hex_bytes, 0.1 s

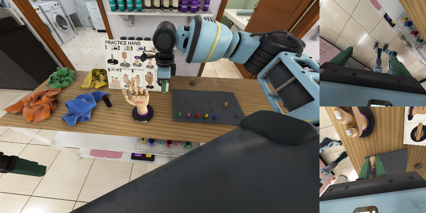R 19 331 378, 1 100 0, 7 0 100, 17. L -329 280 14, 0 100 0, 91 0 41, 110. Base. Head -24 51. Camera 1312, 0 78 63, 100 0 0

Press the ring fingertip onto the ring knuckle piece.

8C27D172D8007FE7EEFF0800800800800800800000800800800800800
